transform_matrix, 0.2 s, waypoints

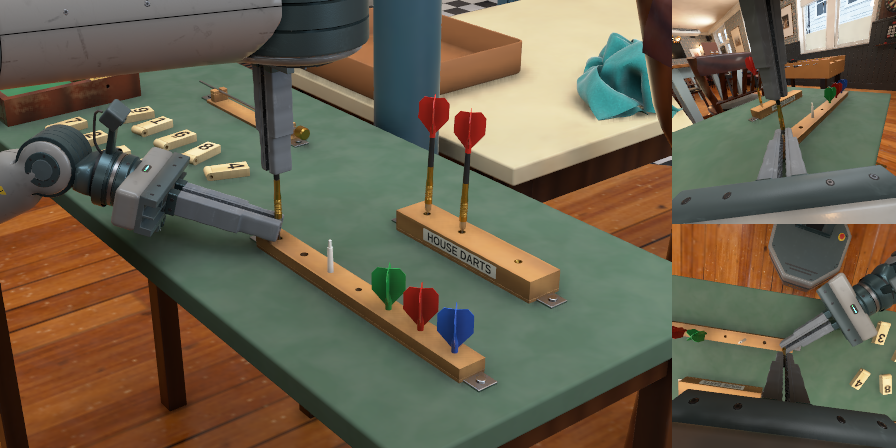R 616 6 962, 0 -1 -100, -15 99 -1, 5. L 607 11 881, 77 -59 -26, -61 -80 1, 6. Base. Camera 156 -1024 1432, 41 80 -44, 88 -47 -2
right matrix: -0.989 -0.151 0.003 0.616 -0.151 0.989 -0.006 0.006 -0.002 -0.007 -1.000 0.962; gripper: 0.005
left matrix: 0.211 -0.606 0.767 0.607 -0.153 -0.795 -0.587 0.011 0.966 0.007 -0.260 0.881; gripper: 0.006
base: 0.000 0.000 0.000

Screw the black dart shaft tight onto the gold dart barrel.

right matrix: -0.867 0.497 -0.003 0.616 0.497 0.867 -0.007 0.006 -0.001 -0.008 -1.000 0.962; gripper: 0.000
left matrix: 0.211 -0.605 0.767 0.608 -0.154 -0.796 -0.586 0.011 0.965 0.006 -0.261 0.881; gripper: 0.000
